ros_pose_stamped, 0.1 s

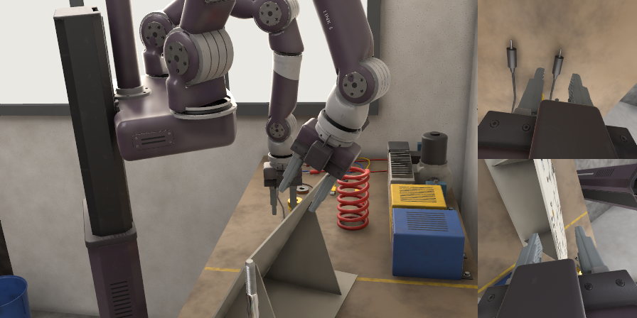R 171 -409 1066, -34 33 -88, -64 61 47, 50. L 288 10 829, -1 1 -100, -94 33 1, 38. Base. Camera -142 -1200 1450, 24 91 -35, 96 -28 -7
right_pose: {position: {x: 0.1711, y: -0.4092, z: 1.0660}, orientation: {x: 0.382, y: -0.892, z: -0.223, w: 0.094}}
right_gripper: {position: 0.0498}
left_pose: {position: {x: 0.2882, y: 0.0098, z: 0.8288}, orientation: {x: 0.579, y: -0.815, z: -0.006, w: 0.002}}
left_gripper: {position: 0.0375}
base: {forward: 0.0000, left: 0.0000, turn_left: 0.000}

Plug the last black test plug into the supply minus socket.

right_pose: {position: {x: 0.1709, y: -0.4089, z: 1.0661}, orientation: {x: 0.382, y: -0.892, z: -0.223, w: 0.094}}
left_pose: {position: {x: 0.2875, y: 0.0093, z: 0.8105}, orientation: {x: 0.582, y: -0.813, z: -0.002, w: 0.003}}
base: {forward: 0.0001, left: -0.0002, turn_left: 0.000}
